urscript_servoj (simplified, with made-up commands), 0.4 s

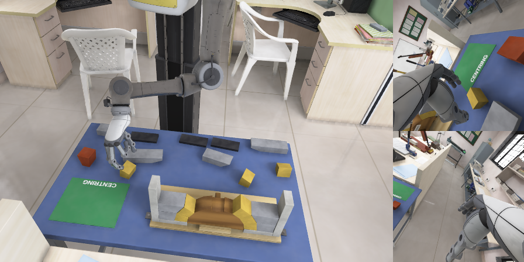R joints 44 106 -33 122 -93 61 -139, 488 -377 495, 0 0 -100, 100 0 0, 104, tips 9 -10 133, 25 112 135, 7 113 135, -11 113 131. L joints 22 13 -45 88 -16 -83 45, 612 146 86, -1 36 -93, -100 -3 0, 69, tips 12 -8 134, 26 -93 135, 7 -93 136, -11 -43 71. Torso joints 906. Base. Camera 1141 606 799, -70 -27 -66, -39 92 4
right: servoj([0.7639, 1.8526, -0.5674, 2.1299, -1.6300, 1.0564, -2.4345])
right: rq_move(0)
right: set_thumb([0.009, -0.010, 0.133])
right: set_index([0.025, 0.112, 0.135])
right: set_middle([0.007, 0.113, 0.135])
right: set_ring([-0.011, 0.113, 0.131])
left: servoj([0.3786, 0.2297, -0.7787, 1.5357, -0.2822, -1.4507, 0.7868])
left: rq_move(86)
left: set_thumb([0.012, -0.008, 0.134])
left: set_index([0.026, -0.093, 0.135])
left: set_middle([0.007, -0.093, 0.136])
left: set_ring([-0.011, -0.043, 0.071])
set_torso([0.906])
set_base([0.000, 0.000, 0.0000])

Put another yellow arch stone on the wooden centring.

right: servoj([0.7643, 1.8534, -0.5670, 2.1289, -1.6278, 1.0567, -2.4361])
left: servoj([0.3740, 0.2290, -0.7895, 1.4961, -0.2810, -1.4071, 0.8141])
left: set_thumb([0.012, -0.007, 0.134])
left: set_ring([-0.011, -0.044, 0.071])
set_base([0.000, 0.000, 0.0001])
